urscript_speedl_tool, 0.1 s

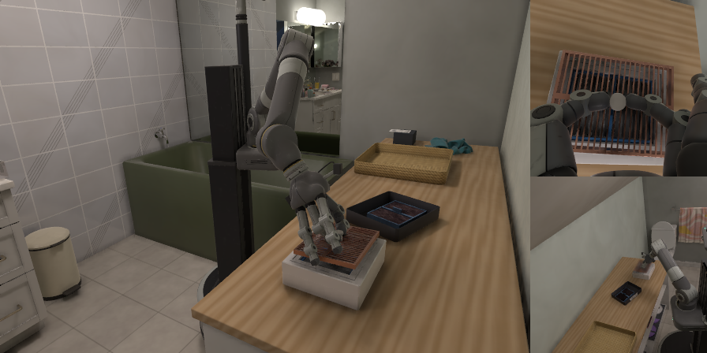R 165 403 713, 52 75 -40, -49 -13 -86, 19, tips 0 -24 158, 30 108 170, 0 19 160, -30 107 170. Base. Camera 509, -1 33 95, 100 3 0

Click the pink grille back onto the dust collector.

speedl(in_tool([-0.010, -0.004, 0.003, 0.00, 0.00, 0.00]), a=5)
rq_move(247)
set_thumb([0.000, 0.000, 0.000])
set_index([0.000, 0.000, 0.000])
set_middle([0.000, 0.000, 0.000])
set_ring([0.000, 0.000, 0.000])
set_base([0.000, 0.000, 0.00])
